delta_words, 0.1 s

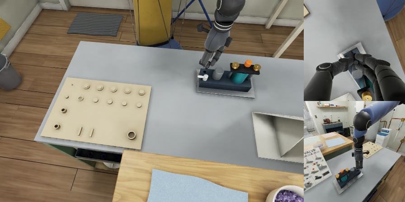R 226 587 509, 0 100 0, 66 0 75, 3, tips 0 -14 175, 15 11 177, -15 13 177. Base. Camera 704, -2 88 48, 100 2 0

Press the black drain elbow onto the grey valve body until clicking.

R down 9 tipaway 0 close 3t500520490i500485494m500481491 B500500500
